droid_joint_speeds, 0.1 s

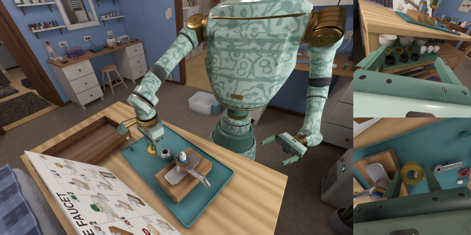R joints 62 23 -48 72 96 -127 -81, 571 -210 120, 2 0 -100, -37 -93 0, 49. L joints -32 18 1 92 -58 59 -148, 270 210 -26, 74 -67 -7, -67 -74 6, 110. Torso joints 353. Base. Camera 867 89 567, -67 -42 -61, -47 88 -8

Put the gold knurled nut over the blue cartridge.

[0.26, -0.23, -0.15, 0.13, 0.42, -0.41, -0.36, 0.59, 0.00, 0.00, 0.00, 0.00, 0.00, 0.00, 0.00, 0.00, 0.000, 0.000, 0.000, 0.00]
